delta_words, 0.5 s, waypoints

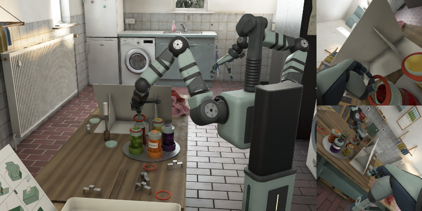R 325 387 1656, 1 100 0, -97 1 26, 81, tips 13 -10 103, 18 89 104, 3 90 105, -11 90 102. L -100 561 1554, -5 98 21, 29 22 -93, 0, tips 14 -29 91, 16 -45 92, 5 -38 53, -8 -36 47. Base. Camera 720, 0 31 95, 100 0 0

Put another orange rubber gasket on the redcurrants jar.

R near 1 tipaway 0t500500500 L left 2 tipaway 0t501493497i501506497m500500500r500500500 B500500500
